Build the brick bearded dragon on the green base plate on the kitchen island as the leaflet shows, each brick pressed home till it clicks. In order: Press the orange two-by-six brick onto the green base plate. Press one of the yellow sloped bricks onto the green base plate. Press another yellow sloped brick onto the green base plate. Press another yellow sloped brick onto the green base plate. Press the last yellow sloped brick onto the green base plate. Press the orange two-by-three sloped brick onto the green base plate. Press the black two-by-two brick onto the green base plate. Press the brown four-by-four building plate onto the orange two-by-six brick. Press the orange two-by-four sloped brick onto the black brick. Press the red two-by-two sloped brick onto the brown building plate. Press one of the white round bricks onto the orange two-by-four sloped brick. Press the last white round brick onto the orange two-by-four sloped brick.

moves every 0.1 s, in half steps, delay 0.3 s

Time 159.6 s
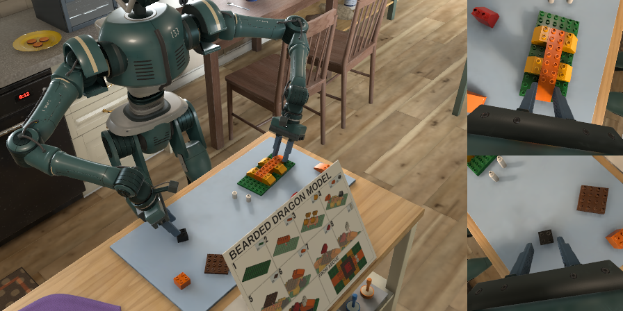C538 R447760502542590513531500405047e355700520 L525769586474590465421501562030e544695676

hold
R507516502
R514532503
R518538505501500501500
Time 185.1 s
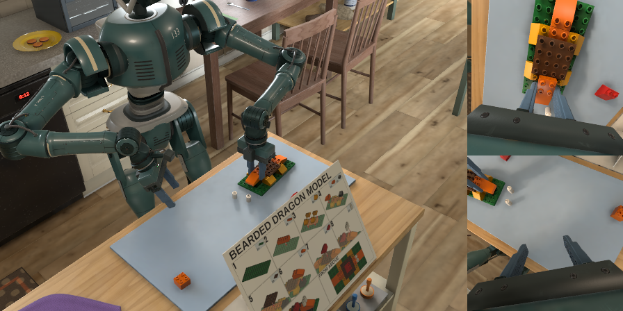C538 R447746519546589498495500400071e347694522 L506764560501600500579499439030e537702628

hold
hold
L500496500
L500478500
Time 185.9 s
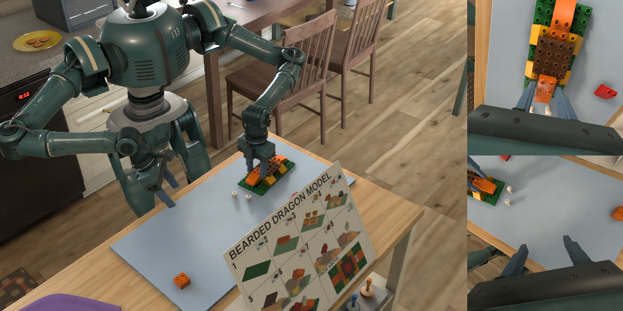C538 R447746519546589498495500400071e347694522 L506762560500600500579500439038e537702628

L580496439499518501500
L579504440499518499500
L573508446499516499500
L561512454499512499500
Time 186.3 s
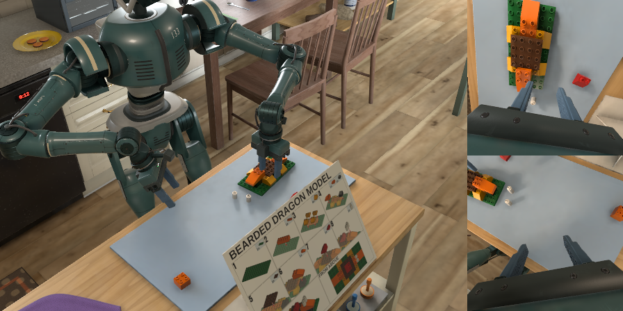C538 R447746519546589498495500400071e347694522 L518756551499600500573501432047e536697625

L549518464499510499500
L529522478499508499500
L514522489
L507514496
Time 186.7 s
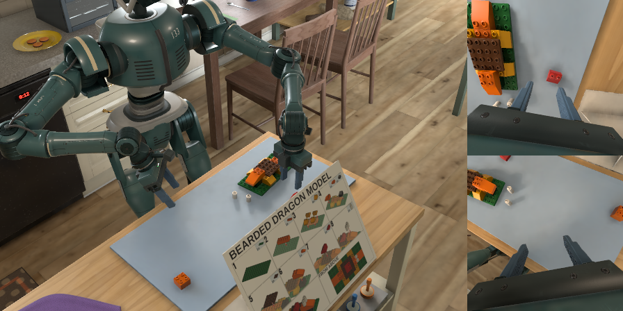C538 R447746519546589498495500400071e347694522 L532757541499600500566501425047e532696616

hold
hold
hold
hold
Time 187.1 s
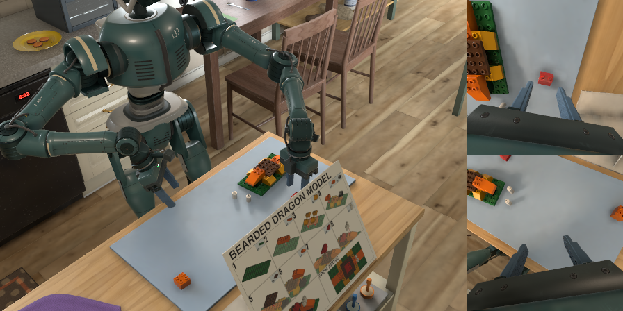C538 R447746519546589498495500400071e347694522 L536761538500600500564500423047e529697613

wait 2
L499518499
L499536499
L500544500
L500538500
L500528500
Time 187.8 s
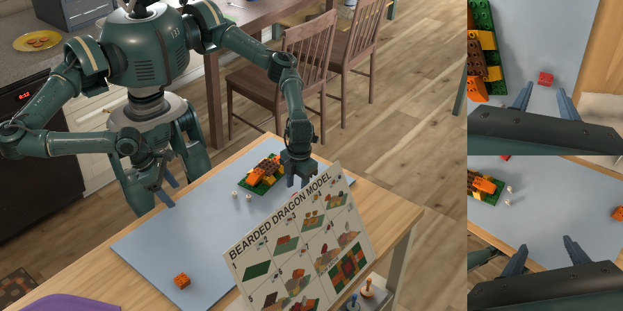C538 R447746519546589498495500400071e347694522 L535763538500600500564500423047e528698613

L500520500
L500510500
hold
hold
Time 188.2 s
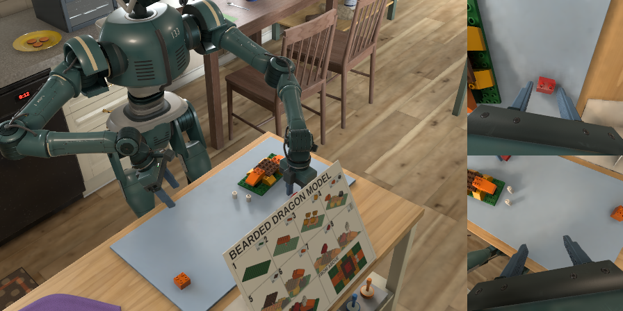C538 R447746519546589498495500400071e347694522 L535770539500600500564500423047e526701612

L500500500500500500460
L500500500500500500460
L500500500500500500460
L500500500500500500465
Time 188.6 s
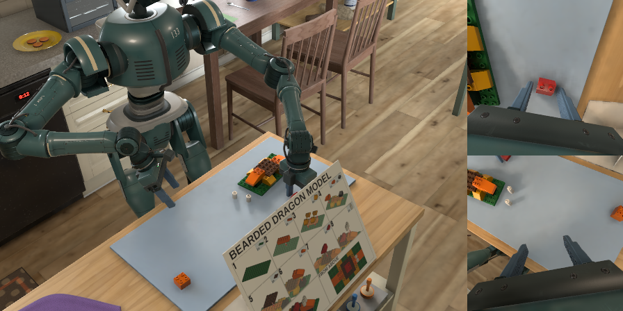C538 R447746519546589498495500400071e347694522 L535771538500600500564500423047e526702612

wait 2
L500496500500502500500
L499482501500508500500
L497470503500516500500
L497470506500526500500
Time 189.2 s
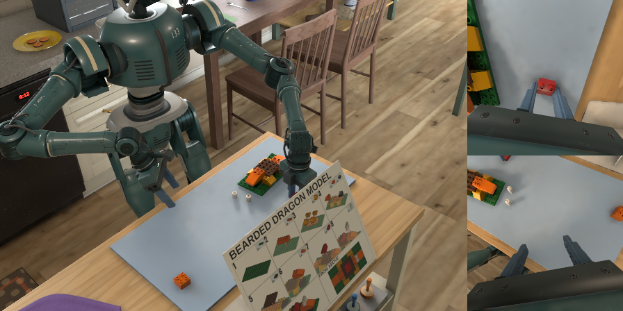C538 R447746519546589498495500400071e347694522 L535771539500600500564500423030e526702612

L496476507500534500500
L494482508500538500500
L494484511500538500500
L494486514500538500500
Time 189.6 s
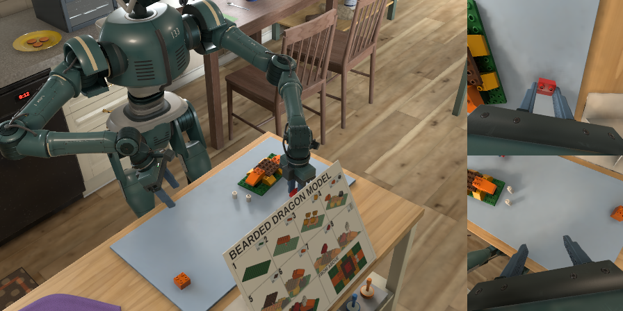C538 R447746519546589498495500400071e347694522 L535766539500600500554500416030e528700613

L491486514500538500500
L491490514500538500500
L490490515500538500500
L491492517500538500500
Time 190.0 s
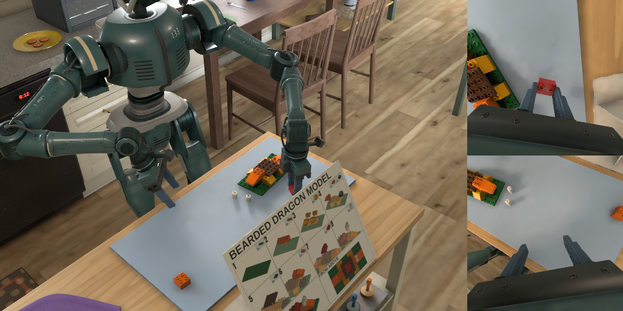C538 R447746519546589498495500400071e347694522 L534763541500600500529500404030e531698616

L491492517500538500500
L488494517500538500500
L488494517500538500500
L491494517500538500500
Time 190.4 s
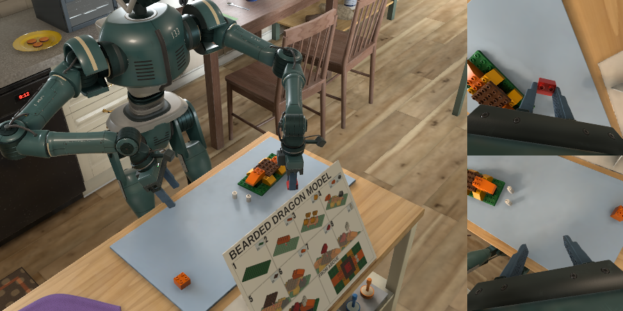C538 R447746519546589498495500400071e347694522 L532761544500600500501500400030e533697619

L491494517500538500500
L490494518500538500500
L488494517500538500500
L491494517500536500500
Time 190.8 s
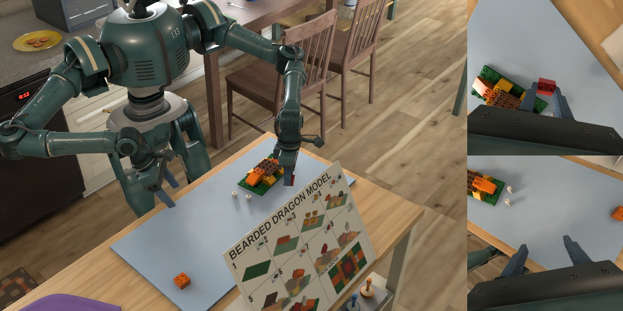C538 R447746519546589498495500400071e347694522 L530759548500600500473500404030e535696623

L488496517500538500500
L490496518500538500500
L490496518500538500500
L490496518500538500500
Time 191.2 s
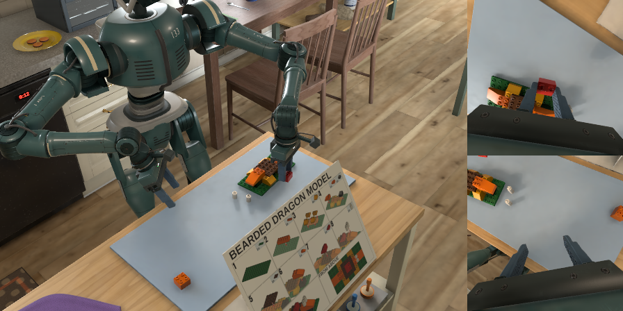C538 R447746519546589498495500400071e347694522 L527758552500600500448500415030e537695626

L488496517500538500500
L490496515500538500500
L491496517500538500500
L490494518500536500500
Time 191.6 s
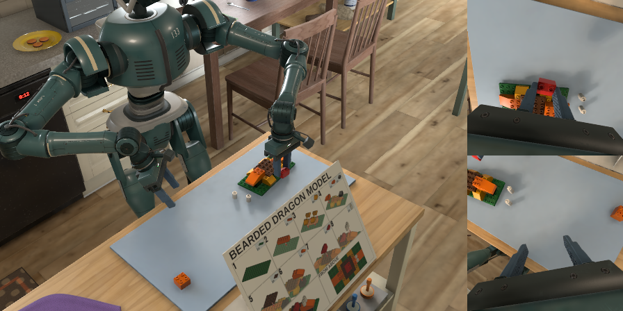C538 R447746519546589498495500400071e347694522 L525757555500600500426500433030e539695629

L488494517500536500500
L488496517500538500500e507486510
Re501494499 L491496517500538500500e507488513
L490494518500538500500
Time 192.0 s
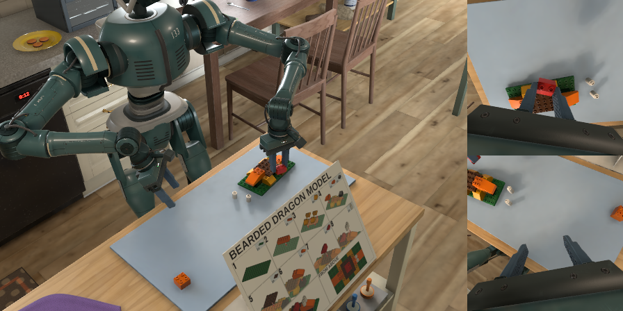C538 R447746519546589498495500400071e347694522 L523756559500600500410500456030e540694632

L490496518500538500500
L490498518500538500500
L488496517501538501500
L488498517501538501500
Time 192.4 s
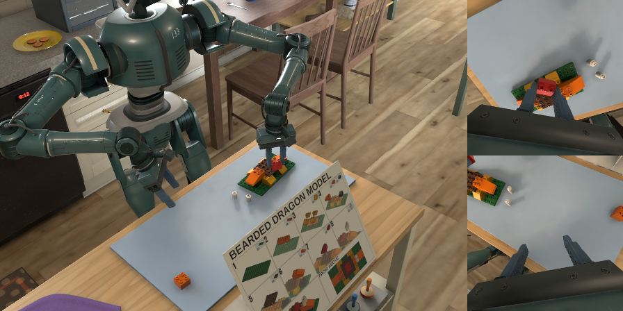C538 R447746519546589498495500400071e347693521 L521755562500600500402500482030e542692634

L490500518500538500500
L490502518500538500500
L490504518500538500500
L490506515500536500500
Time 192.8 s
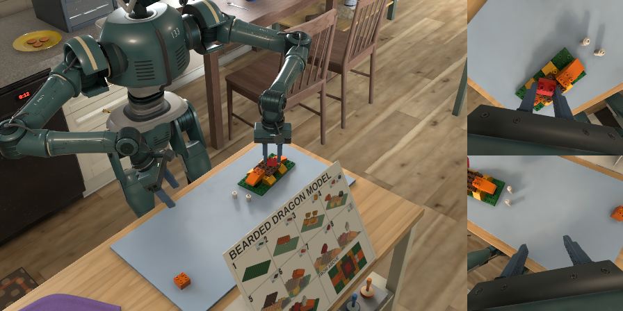C538 R447746519546589498495500400071e347693521 L518754566500600500401500510030e543691637

L491510514500536500500
L493514513500538500500
L493518510500536500500
L496522507500526500500
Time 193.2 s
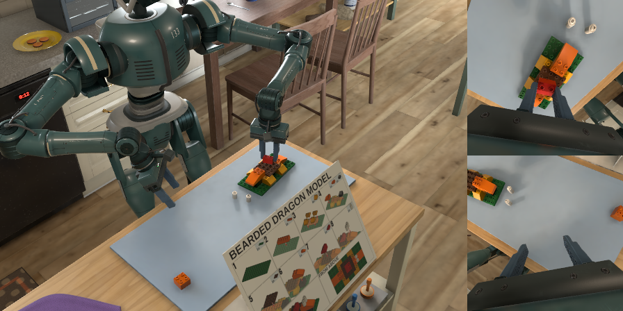C538 R447746519546589498495500400071e347693521 L516755570500600500407500537030e543691640

L500524503500516500500
L500516500
hold
hold
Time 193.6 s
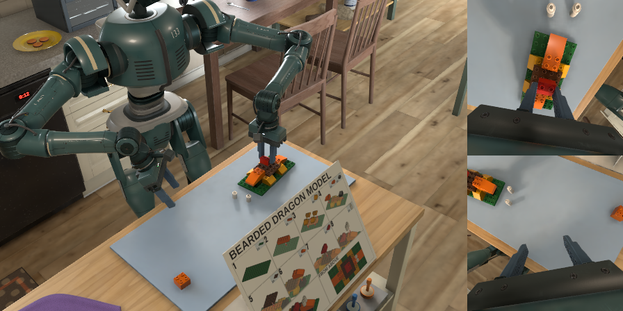C538 R447746519546589498495500400071e347693521 L515759572500600500420500560030e543693641

L500500500
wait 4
L501502499
L503506497
L501508499
L501508499
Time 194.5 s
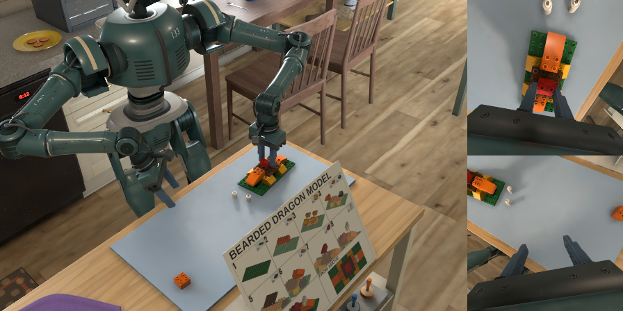C538 R447746519546589498495500400071e347693521 L515761572500600500421500561030e543694641

hold
L500502500
hold
hold
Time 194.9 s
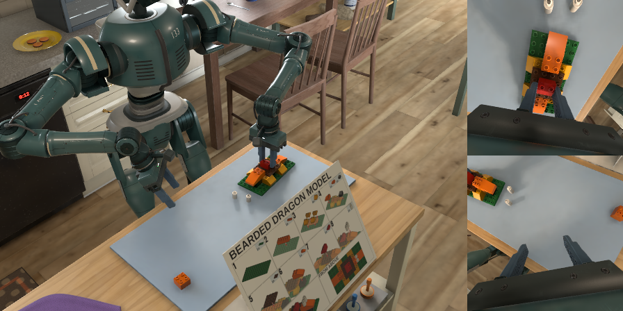C538 R447746519546589498495500400071e347693521 L515762572500600500421500561030e543694640

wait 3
L500510500
L500518500
L500524500
L500526500
hold
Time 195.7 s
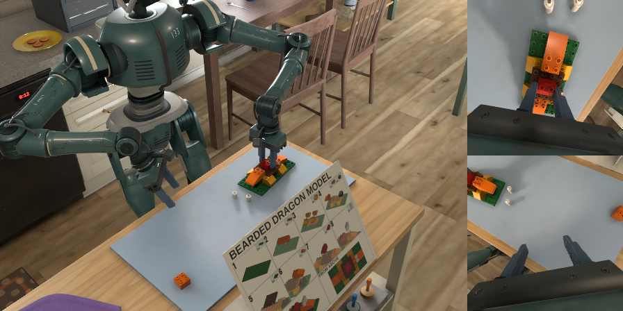C538 R447746519546589498495500400071e347693521 L515763572500600500421500561030e543694640

hold
R503502497 L500514500
L500506500
L500504500
L500502500
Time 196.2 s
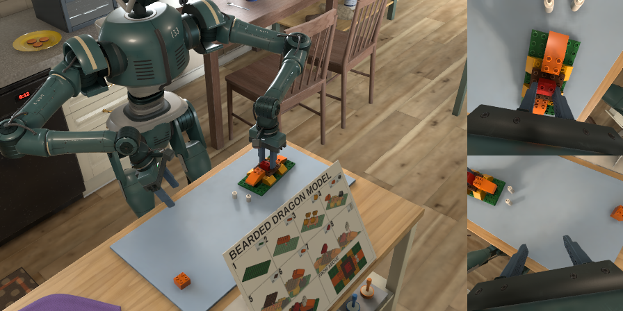C538 R446746520546589498495500400071e347693521 L515763572501600500421501561030e543695640

hold
hold
L500502500500500500510
L500504500500500500508
hold
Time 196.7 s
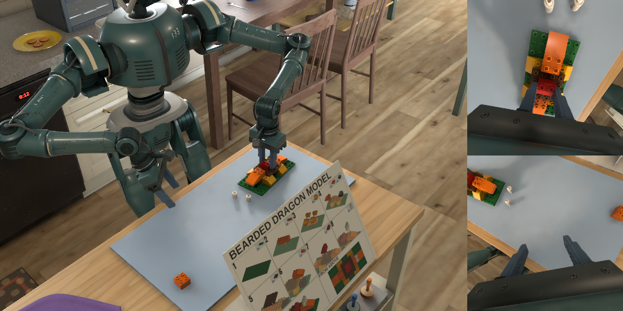C538 R447746519546589498495500400071e347693521 L515763572500600500421500561030e543695640

L500500500
L500488500
L500468500
L493454490496496504500
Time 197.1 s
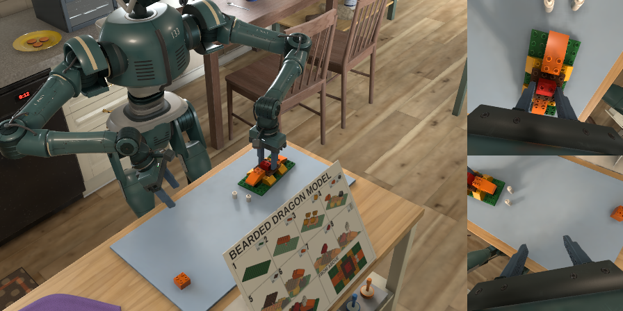C538 R447746519546589498495500400071e347693521 L515764572500600500421500561038e543695640

L483456474490488507500e502480493
L475472460486480511493
L470492451481476512500
L468506447480474511500
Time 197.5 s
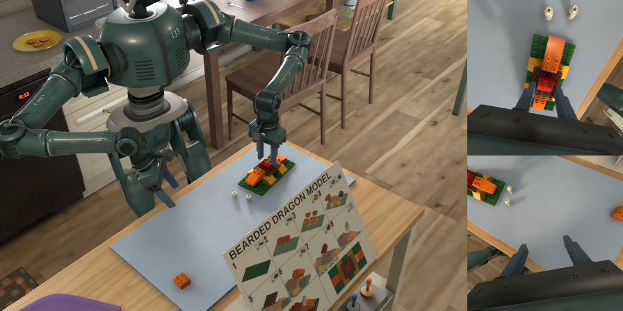C538 R447746519546589498495500400071e347693521 L514757570498600498420500559038e543693640

L468510447480472511500
L470508446477472511500
L471510447476474510500
L472512449477474508500
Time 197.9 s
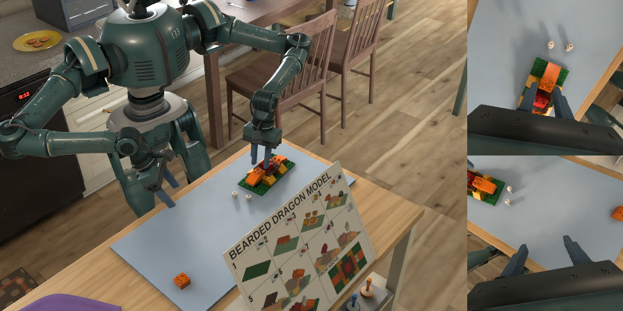C538 R447746519546589498495500400071e347693521 L508755560492598484410500544031e543693638

L474516450477474505500
L479518459480480505500
L486518472487488504500
L496514484494494500500
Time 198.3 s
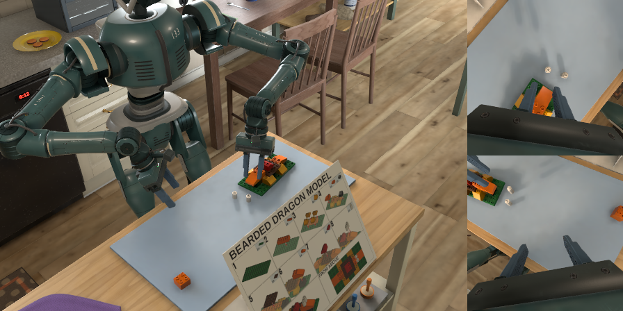C538 R447746519546589498495500400071e347693521 L501758547492593464403500523031e540700634

hold
L499502499
hold
hold
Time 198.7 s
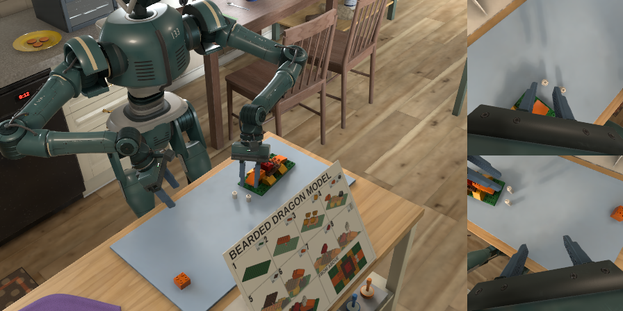C538 R447746519546589498495500400071e347693521 L500761543493591459402500518031e539702632

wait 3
L499516493499498501500
L497532486
L497538483
L499532484
L499526490
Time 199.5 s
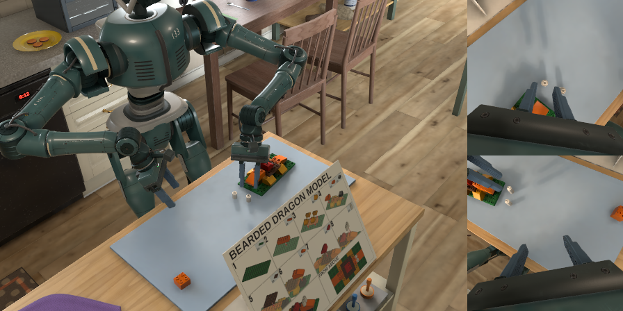C538 R447746519546589498495500400071e347693521 L499763542492590458401500517031e537704631

L499518493
L499508496500500500500
hold
hold
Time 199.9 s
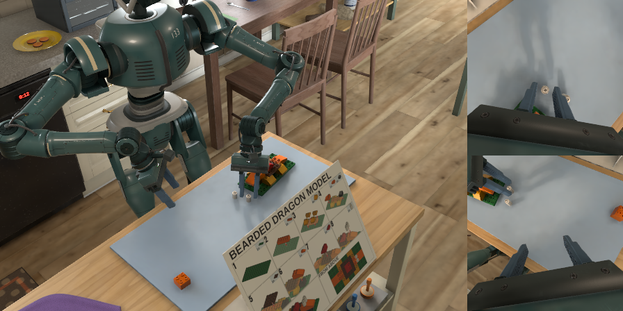C538 R447746519546589498495500400071e347693521 L499769540493591458401500517031e536707630

L500500500500500500469
hold
hold
hold
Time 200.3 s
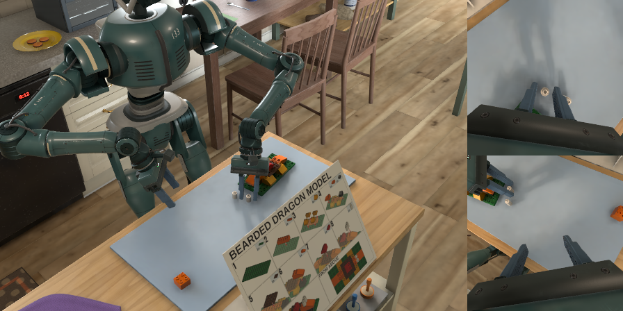C538 R447746519546589498495500400071e347693521 L499770539492591458401500517031e535707629

hold
hold
L500496500
L500478500
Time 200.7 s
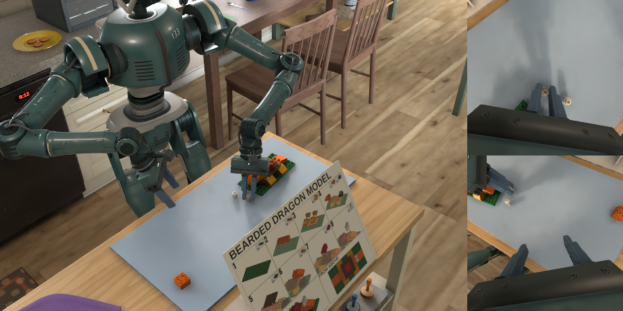C538 R447746519546589498495500400071e347693521 L499770539492591458401500517014e535707629

L501456504500498500500
L508444528500486500500
L516444557500476500500
L523448572500470500500e529472556
L523458575503468500500
